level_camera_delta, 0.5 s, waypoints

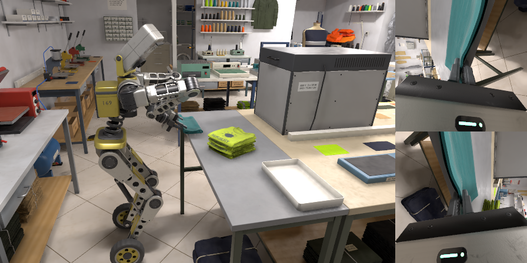R -66 578 1469, 84 51 19, 50 -86 11, 8. L -97 577 1609, 84 51 19, -50 86 -11, 8. Base. Camera 1457, 1 38 93, 100 -2 0

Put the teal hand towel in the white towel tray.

R582329518496500520497 L582329519495500520496
